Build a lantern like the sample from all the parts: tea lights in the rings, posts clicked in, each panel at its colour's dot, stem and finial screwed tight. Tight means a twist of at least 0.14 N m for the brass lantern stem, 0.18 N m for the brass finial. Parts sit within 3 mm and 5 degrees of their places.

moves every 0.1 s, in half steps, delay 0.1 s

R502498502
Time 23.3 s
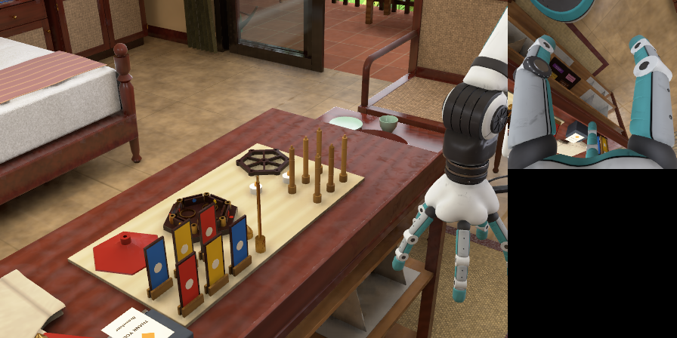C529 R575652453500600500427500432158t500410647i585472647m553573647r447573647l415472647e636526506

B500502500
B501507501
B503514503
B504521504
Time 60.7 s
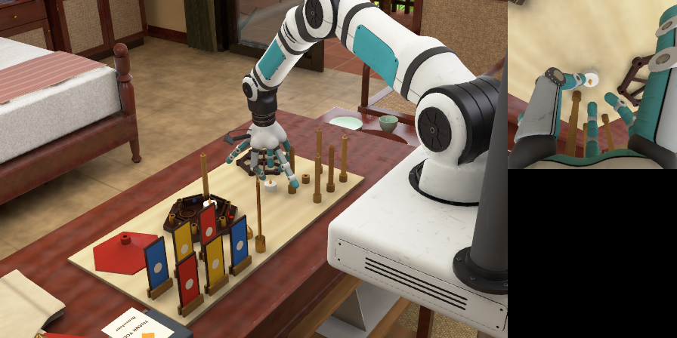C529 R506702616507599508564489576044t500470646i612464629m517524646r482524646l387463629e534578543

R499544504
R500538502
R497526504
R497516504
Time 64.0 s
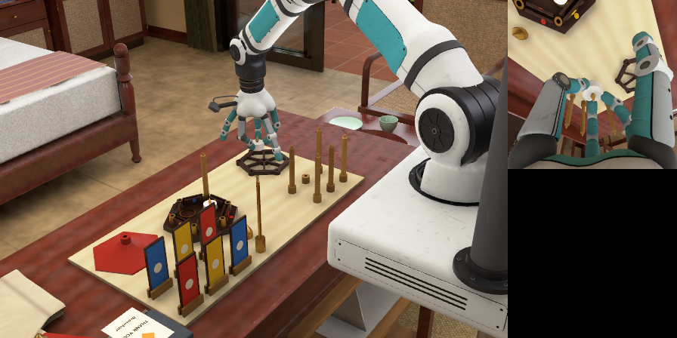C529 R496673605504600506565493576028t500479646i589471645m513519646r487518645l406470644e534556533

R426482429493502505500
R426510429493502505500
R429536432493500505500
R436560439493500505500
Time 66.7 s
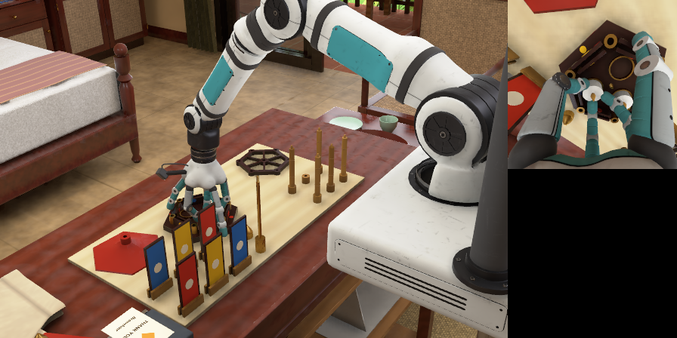C529 R464705571494600496566507574028t500479646i589470645m513519646r487518645l406470644e514571526

R499508504505500497500
R496508501510500490500
R494508499515500484500
R494506499510500490500
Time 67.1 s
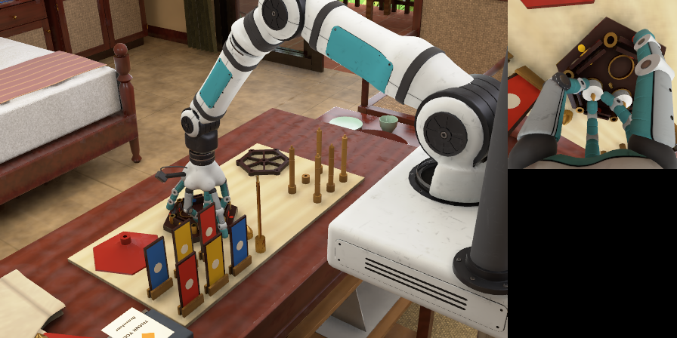C529 R464705571499600503566498575028t500479646i592469644m513519646r487518645l406470644e512571524

hold
R497504504500500498500
hold
hold
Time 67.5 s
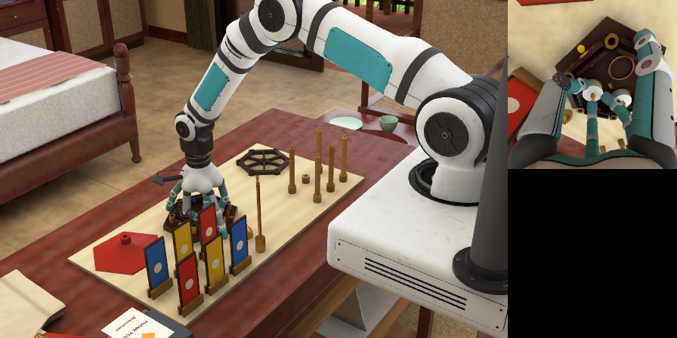C529 R464705571501600505566496575028t500479646i592469644m513519646r487518645l406470644e511571523

Rt500518490i498501501m490485490r510488492
Rt500506497i499500500m496495497r504496498
Rt500499500i499500500m500501500r499500500
Ri500500501
Ri500500501m500501500r500501500
Rt500500499m501500500r500501500
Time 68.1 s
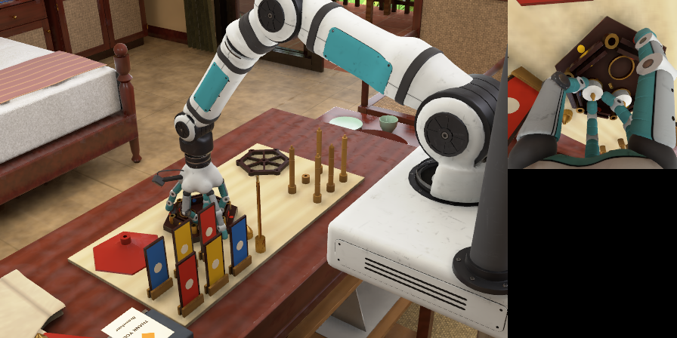C529 R464705571501600505566496575032t500477646i593469644m514520647r485519646l406470644e511571523

Rt500498499i499501500m501501499r499502499
Ri498501500m501501499
Ri499501500
hold
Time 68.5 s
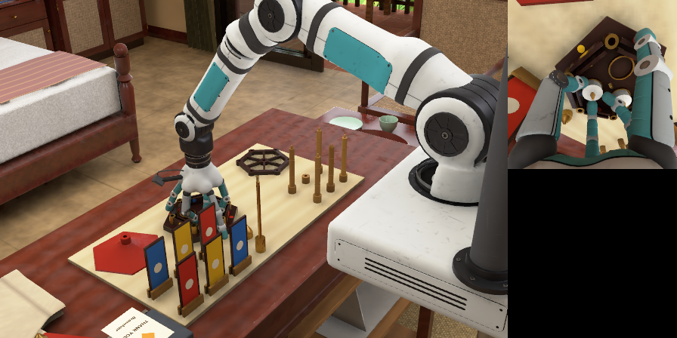C529 R464705571501600505566496575034t500475645i592469644m515521646r485520645l406470644e511571523

hold
Rr500499500
hold
R497492504
R497478504i499500501
R498458502500498500500i502499499r500500501l498499499
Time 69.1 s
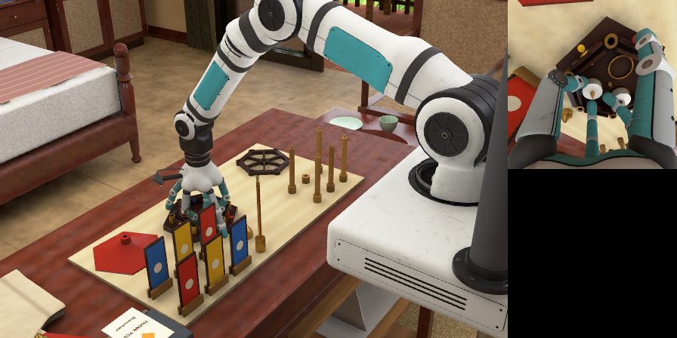C529 R464704571501600505566496575035t500475645i592469644m515522646r485520645l406470644e512570523

R498440500500496500500t500499501i521494485m501500501r500502501l481494485
R499420496500488500500t500502501m499497501r502499501
R499408492498480498500r502498501l485495488
R500412488498472498500t500504500m497496500r502497500
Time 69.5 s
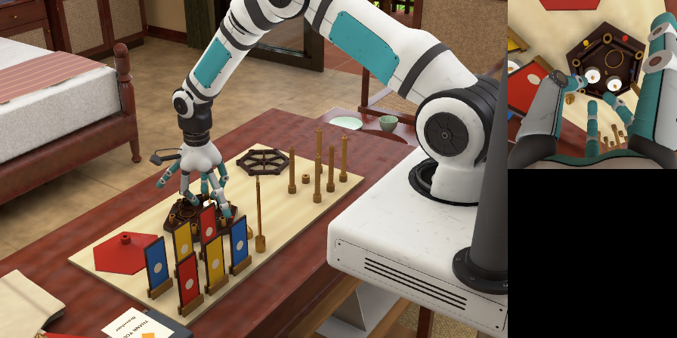C529 R465685569501600505559495581033t500476646i611464631m515520647r486520646l389464631e516556519

R499422484498468498500t500504500m497496500r503496500
R499436482496466497500t500501500m499499500r500499500
R501448484496464497500t500505498i498501502m496495498r503495498l502500501
R501458484498464498500t500501500i501500500m499499500r501499500l501500500
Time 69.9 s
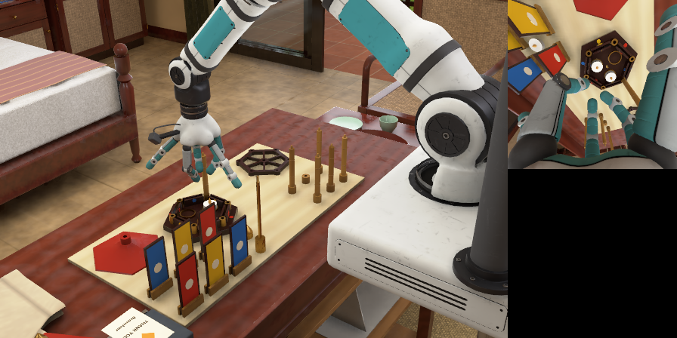C529 R465671565501600504539496592027t500479646i613463629m513517647r487517647l387463629e519547514

R501466484498464498500t500502499i500500501m498498499r502498499
R501472484498464498500t500507497i497501503m496494497r504495497l503501503
R501476484496464499500t500499501i500499500m500500501r500500501l499500499
R499480484498464500500t500499500i500500499m500499500r500499500l499500500
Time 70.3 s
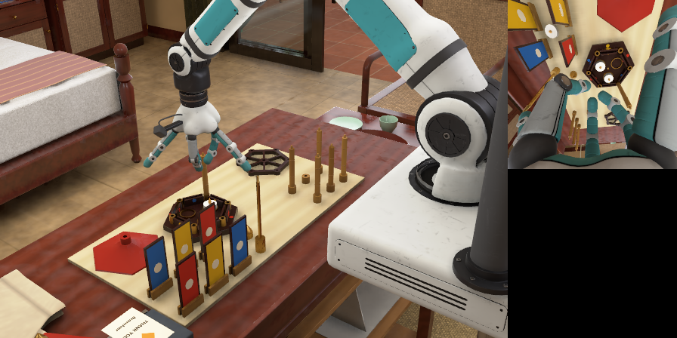C529 R466663561501600504512496599016t500484644i611464631m509513645r490514645l389464630e523541510

R499486482498466500500t500503499i499500501m498497499r502497499l503501502
R499488482498466500500t500499501i502500498m501502501r499501501l499500499
R501492484498464498500
R501496484498464498500i503499497
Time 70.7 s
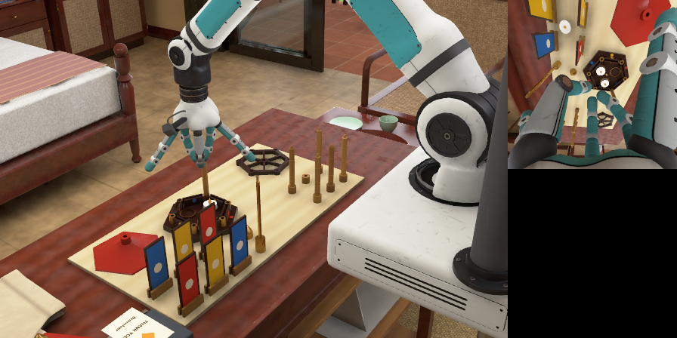C529 R466659557500600503485497599017t500484645i610464632m510513646r490513645l390464631e525537507

R501500482498466500500i503499497
R501504482498466500500
R499506484498464500500
R499512484498464500500
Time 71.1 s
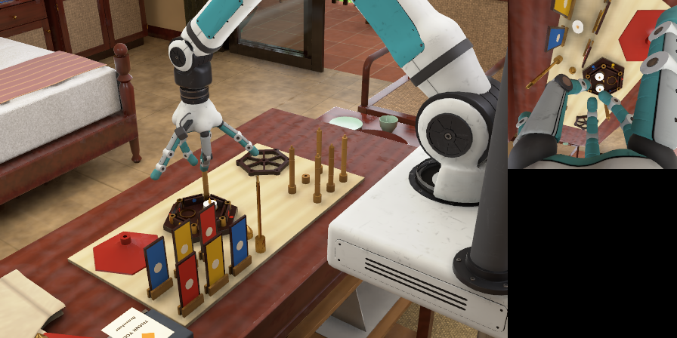C529 R467659552500600502456498590021t500481646i611464631m511515647r489515646l388464629e526535504

R501516482498464500500
R501522482498464500500
R501526484498466500500
R501528486498470500500
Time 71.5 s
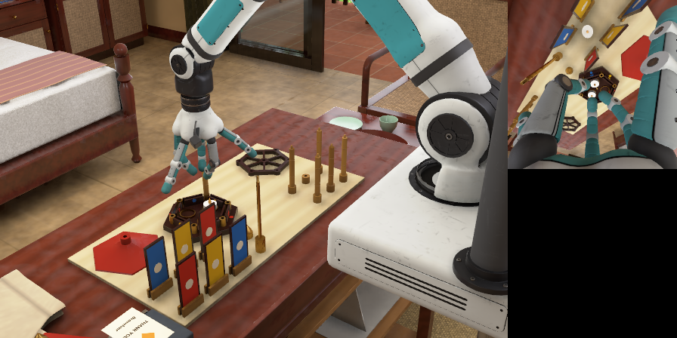C529 R468663547500600500433499574021t500481646i611464631m511515647r489515646l388464629e525535504

R500528488500474500500
R499524492500480500500
R499516496500488500500
R498508500500494500500
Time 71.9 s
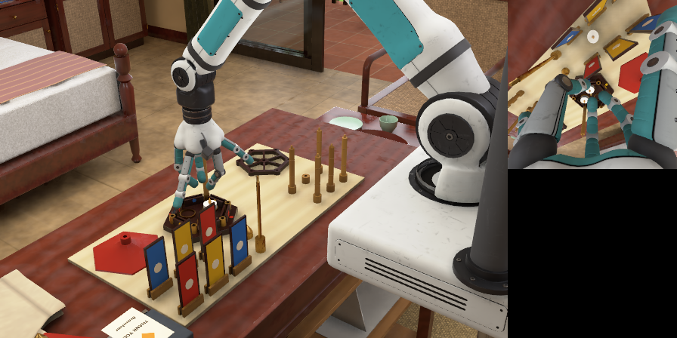C529 R468667545500600500423500563021t500481646i611464631m511515647r489515646l388464629e523536504

hold
R497504504
hold
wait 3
R498514502
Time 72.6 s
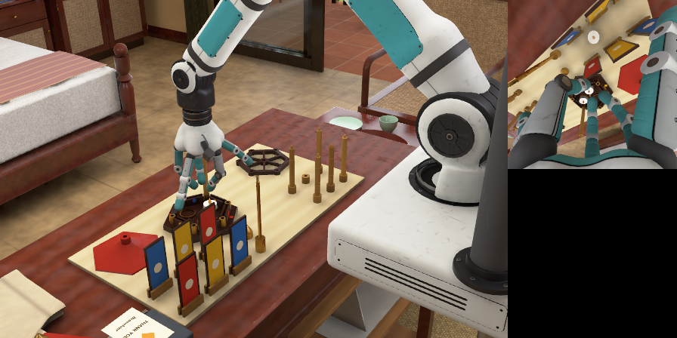C529 R468668545500600501422499563021t500481646i611464631m511515647r489515646l388464629e523536504

R498528502
R499540504
R499548504
R500554502
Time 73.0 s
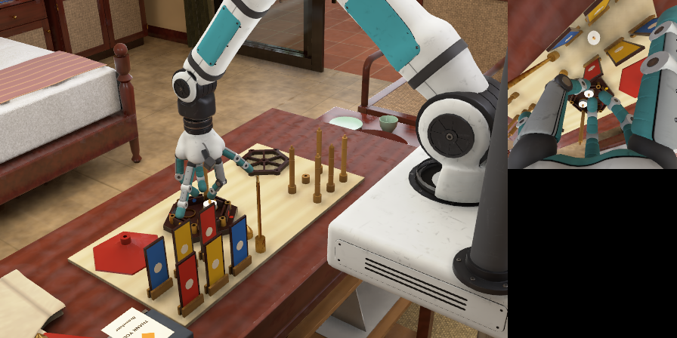C529 R468674545500600500422500563021t500481646i611464631m511515647r489515646l388464629e521539505

R500552502
R499542504
R499530504
R498516502
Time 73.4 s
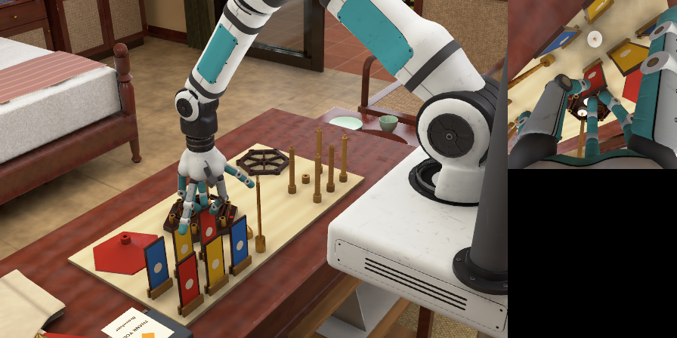C529 R469684545500600500422500563021t500481646i611464631m511515647r489515646l388464629e517545508

hold
hold
Rt500501500i502499498m499498500r501499500
Rt500504500m497496500r503496500
hold
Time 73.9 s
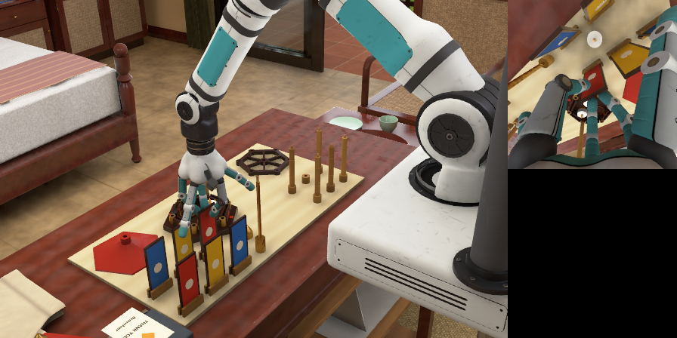C529 R469684544500600501422499563020t500482646i612464630m511515647r489515647l388464629e517545508

Rt500504501i501500499m497495500r503496500
Rt500504501m497495500r503496500
Rt500505500m497495500r503496500
Rt500506500m496495500r503496500
